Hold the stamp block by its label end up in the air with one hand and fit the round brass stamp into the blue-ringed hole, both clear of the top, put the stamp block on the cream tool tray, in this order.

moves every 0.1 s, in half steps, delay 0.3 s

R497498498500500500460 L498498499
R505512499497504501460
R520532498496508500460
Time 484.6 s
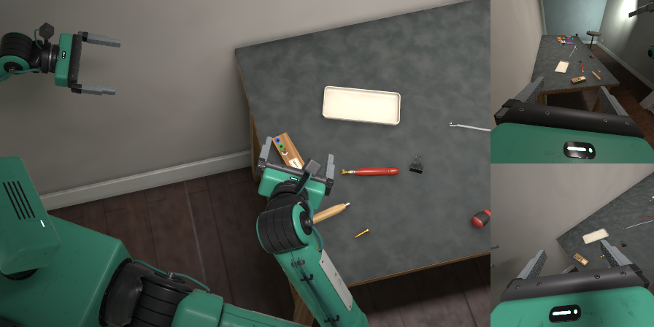C565 R528776384518543588595514474110e555824291 L430806453596528499496510401110e300842443

R537554501495514501460
R554572503491520504460
R564586505488524505500
R568598503486526504500
R564608501486526504500
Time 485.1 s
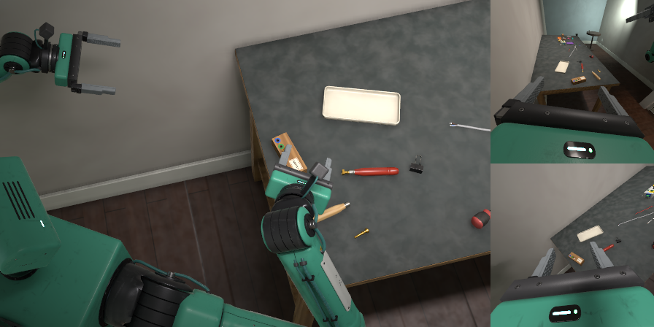C565 R536787385526548584592514464070e552835293 L430806453596528499496510401110e301842443

R558614499487526502500
R550620497487528502500
R541624494486528504500
R530624488486526504500
R522622483486526504500e449550468
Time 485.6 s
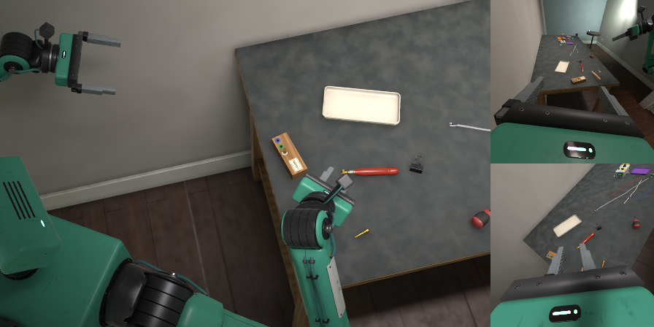C565 R553817386542559569580512441030e541856289 L430806453596528499496510401110e301842443

R513616478486526504500e450546471
R504612473488526505500e453538470
R511610474488526505500e460530474
R527610481486526504500e469524486
R536608491487524502500e475520495
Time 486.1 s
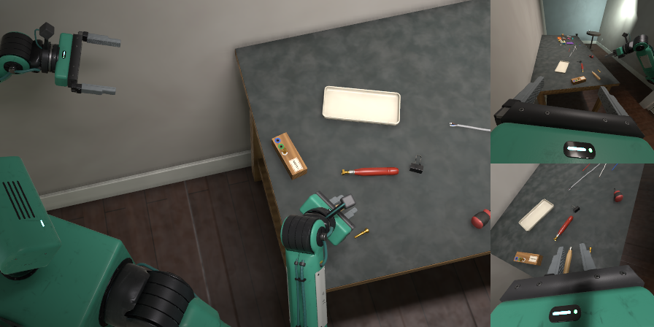C565 R559851381554568550563506422030e527869280 L430806453596528499496510401110e300842443

R534606497492518502500e476520498
R525590501495510501500e478520499
R515564502497504501500e482514499 L498498496
R506536501
R503514499
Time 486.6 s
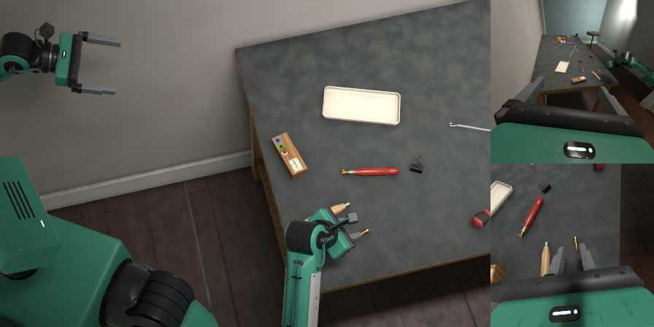C565 R568881379560574532547500412030e519875277 L430806453596528499496510401110e301842443

hold
R498496499
hold
hold
R498496499
R498494499
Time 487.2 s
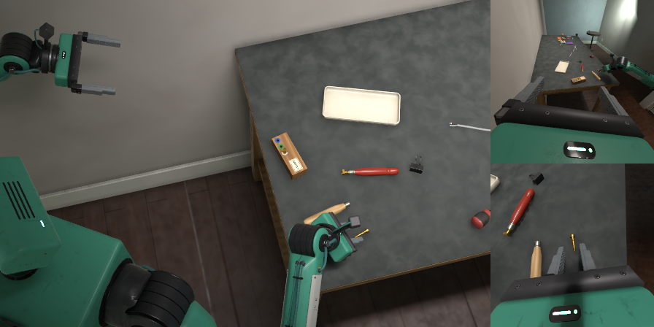C565 R569885380560574532547500412030e518876276 L430806453596528499496510401110e300842443

hold
hold
R498498499500500500496
R501500498
R504502500
R507504500500502500500
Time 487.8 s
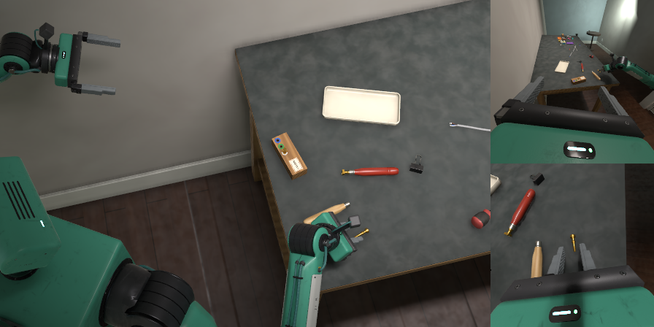C565 R568884380560574532547500412029e518876276 L430806453596528499496510401110e300842443

R509504501
R508504502
R506504501
R507506500
R507506500
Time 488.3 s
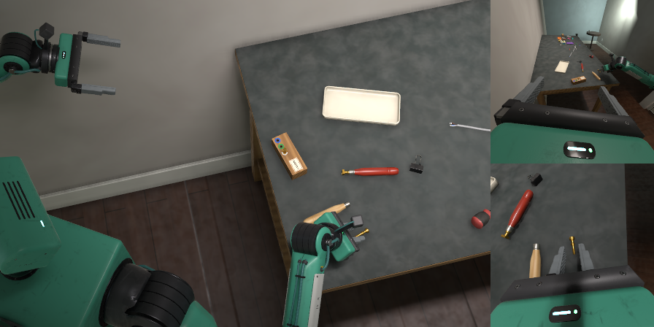C565 R571885380560574531546500411026e519876277 L430806453596528499496510401110e300842443

R503506499
R500508500
R498510499500502500500
R498508499
R498508499
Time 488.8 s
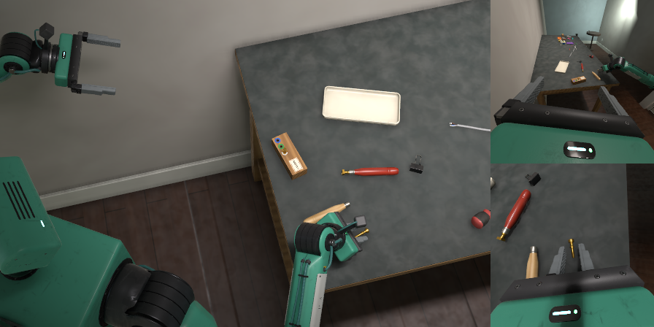C565 R572888380560574531546500411026e518876277 L430806453596528499496510401110e300842443

R498498499
hold
hold
hold
hold
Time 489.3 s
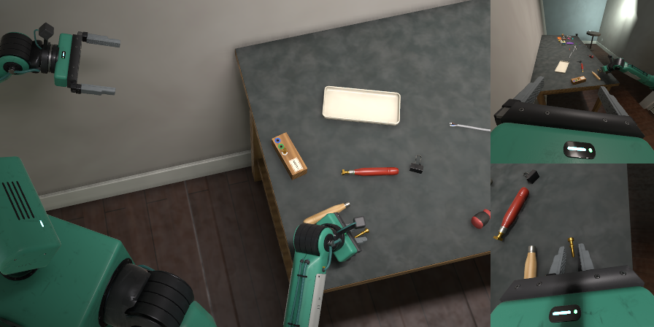C565 R572889381560574531545500411026e518876277 L430806453596528499496510401110e300842443

hold
R499498497500500500474
hold
hold
hold
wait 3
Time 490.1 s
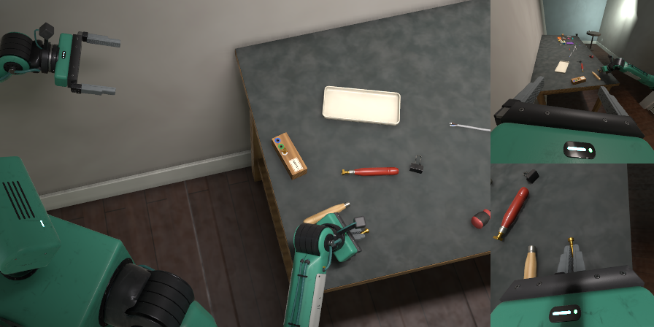C565 R572889380560574530545500411005e518876277 L430806453596528499496510401110e300842443

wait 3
R498476499
R497448501503498499500
R493426512512490495500e514490504
R488418528524480491500e500498496 L501500498500500500460
R479432548542466487500e471512478 L520508498499502497460
R470452563556454484500e446520462 L543518497499506495460
R468462567562448481500e445516456 L568530498495508493460
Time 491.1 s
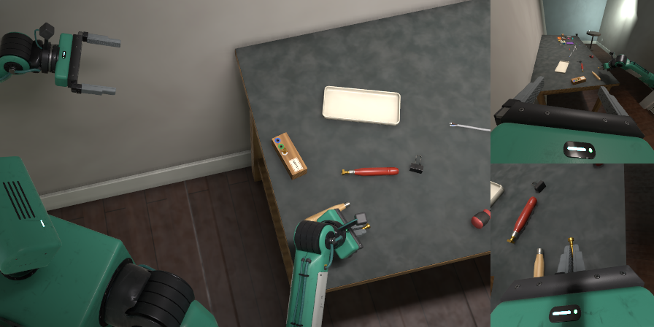C565 R571875383560569541552506415005e520875277 L430807453596528499496510401100e301842443

R466464566563448479500 L584538498494510490475
R467466557559452481500 L589540499494510490500
R466466550554456483500 L586538499496508491500
R469468545549458484500 L579536500496508491500
R470472540543460486500e622360502 L573534498496508491500
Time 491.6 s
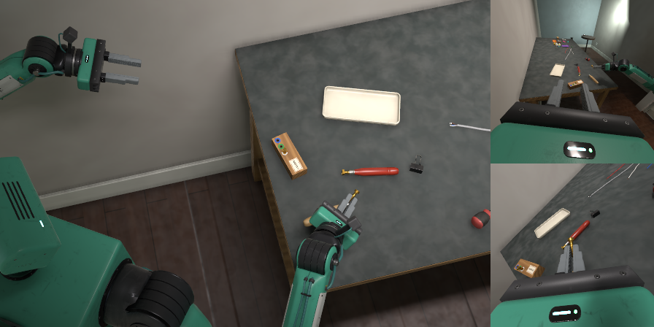C565 R564865400540529587583528452005e513874266 L447814452597521492490507401035e317851445

R468474539540458486500e612378535 L568532498495508493500
R464476542531456486500e590412560 L566530499495508493500
R461476542523454484500e574434571 L563528500498506492500
R462476541519454483500e556458574 L561528499498506492500
R463476539513454482500e540482574 L561528499497508494500
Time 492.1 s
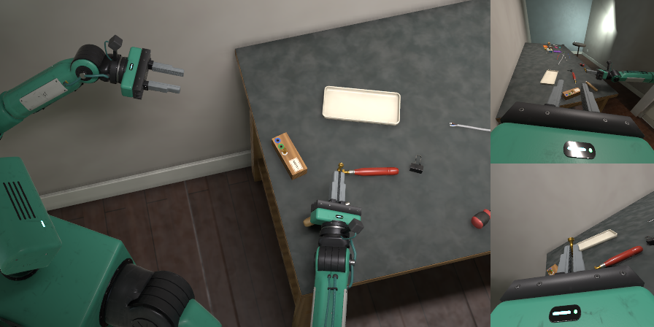C565 R556858412504486599597525500005e539845270 L468824452598513483482504402035e336860444

R462478541505452480500e530496575 L564528498495508493500
R461480542497452477500e522510578 L564528498495506493500
R460482544494452475500e516520583 L566528499495506493500
R458484545487450471500e512522595 L568532498496508491500
R458484548480448470500e508522609 L573534498496508491500
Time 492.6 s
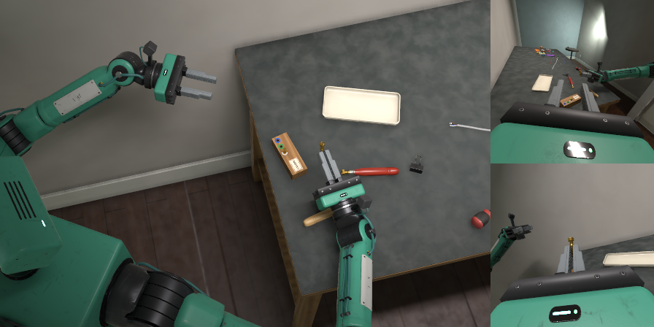C565 R546852424458478588590507544005e549840289 L487832452597506475475502403035e354866439

R459484550476444465500e499528636 L584532496496508491500
R457484554474440462500e488528667 L591530491495508493500
R465486549476446465500e484506662 L580520486
R472486537481458473500e486482626 L558506483499502497500
R481488517489476482500e493480575 L531496486
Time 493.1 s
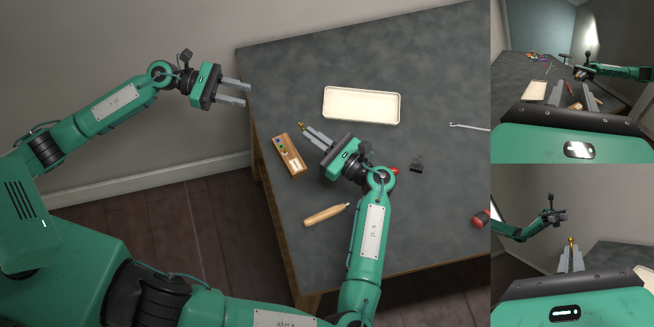C565 R536848438419507558557497582005e550847322 L508841451594497467467500406035e378868430

hold
R497496498
hold
hold
hold
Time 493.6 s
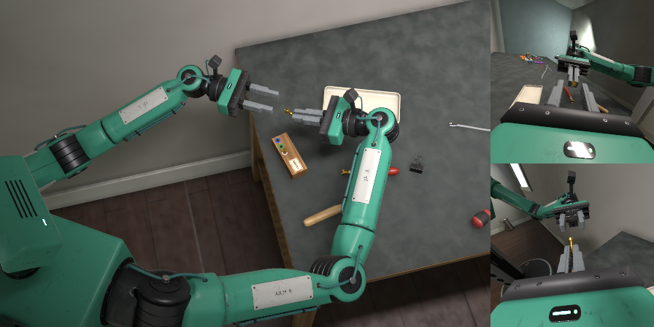C565 R531846444410528533534500594005e549844339 L519843449594495465465500406035e386866427

R497498498 L497496498
R496498500 L495494497
L494494499
L496496500
R497496498
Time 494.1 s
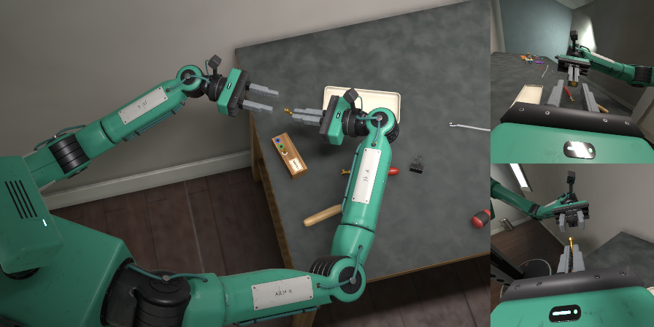C565 R531846445410527533534500594005e549844339 L519843449594495466466500406035e386866427

hold
L502498497500500500495
L513504489501500503500
L522508483502500504500
L523506484
L522502485501500503500
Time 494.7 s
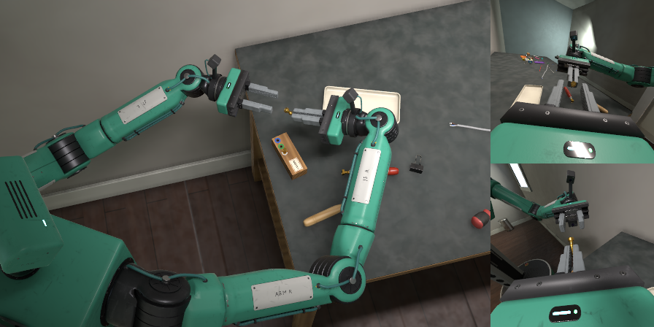C565 R531846445410527533534500594005e549844339 L520843449594496466466500406030e387865427

L520500489
L517498491
hold
hold
hold
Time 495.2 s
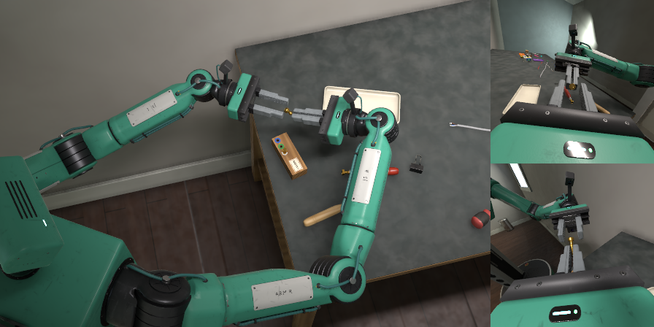C565 R531846445410527533534500594005e549844339 L527845445594498465465500406030e392863426

L497498498500500500470
hold
hold
hold
hold
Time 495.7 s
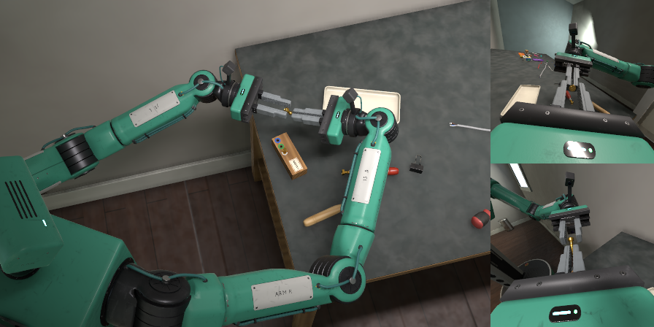C565 R531846445410527533534500594005e549844339 L527845445594498465465500406012e392863426

hold
R497498498500498500515
hold
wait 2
R505496496
R522490490
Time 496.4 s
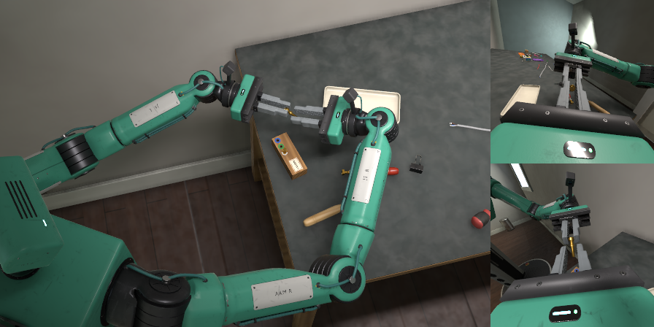C565 R531846445409527532533500594020e549844340 L527845445594498465465500406012e392863426

R540486479498504496540
R547494467491516488540
R539512458483530478540 L497496498
R508538451473544468529
R481556449463556460500
R471562446461562456500
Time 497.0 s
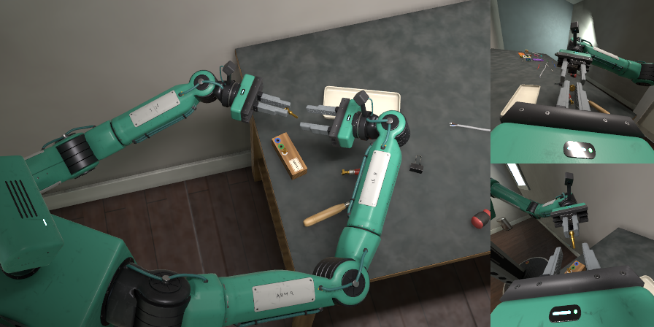C565 R540846440414534538541502591062e553840329 L527845445594498465465500406012e392863426

R471566446462560457500
R474574453467554462500
R481576466473542470500
R487568486486522485500
R493552500496508495500 L498498499
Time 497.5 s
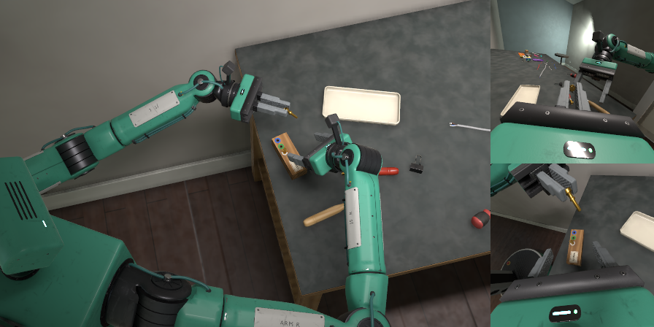C565 R535862426460574554583504556080e557824303 L527845445594498465465500406012e392863426

R496526502
hold
R497496498
hold
R498502503498500499490
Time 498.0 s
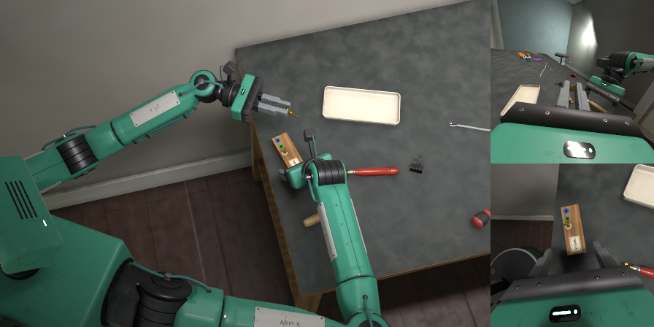C565 R533876424476582551591500542080e557826303 L528845445594498465465500406012e393863426

R496516514
R494530522
R493536524
R492534521501498498500
R493528512
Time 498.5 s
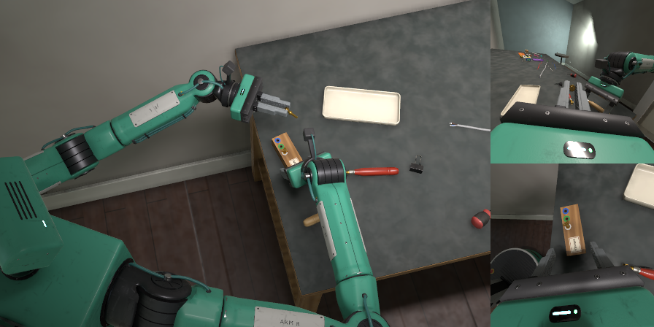C565 R533878426476583551591500542070e556829306 L527845445594498465465500406012e392863426

R494522506
hold
hold
R497496501500500500460
R497498501500500500460
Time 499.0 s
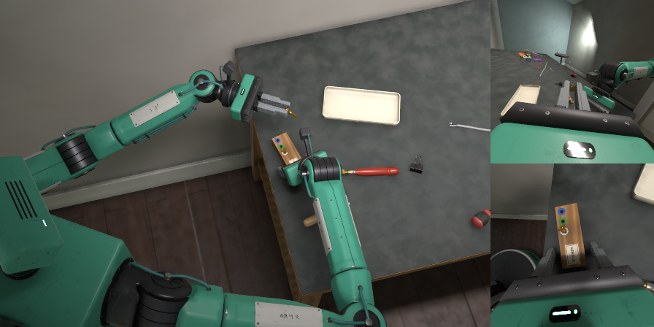C565 R532887430476583551590500543070e555834310 L527845445594498465465500406012e392863426

R497498498500500500460
R497498498500500500460
R497498498500500500490
R498498499500500500490
R498498499500500500490
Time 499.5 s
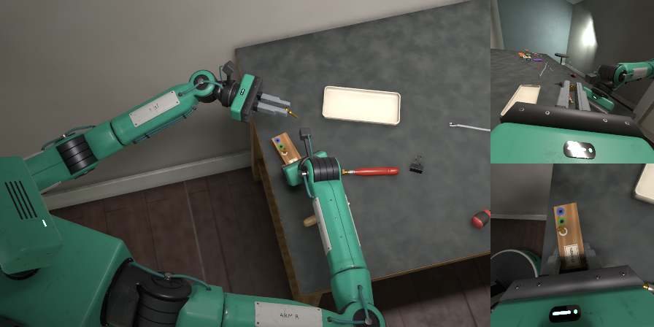C565 R532887430476583551590500543044e555834310 L527845445594498465465500406012e392863426

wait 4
R498476499
R497450501 L497496501501498503500
R500426504 L495490504506496517500
R505414512 L489482510509494536500
R511408529501500498500 L486476515514490552500
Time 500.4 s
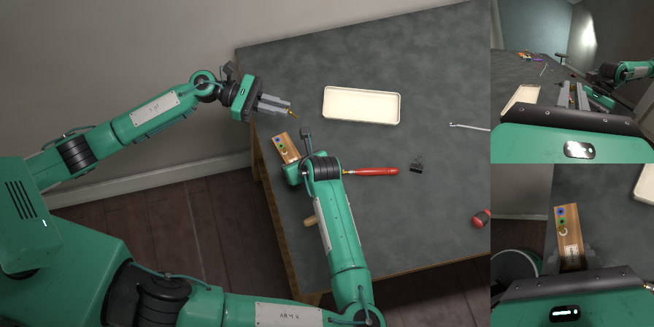C565 R532882430476583551590500543044e556833310 L527845445594499466466500406012e392862426

R515412546502498497500 L483476520518488561500
R514432543502498497500 L482474522517486566500
R510454531 L482476522517486566500e534362529
R504474514 L490488517516486560500e553384501
R501488503503500499500 L498502511513488549500e559414481
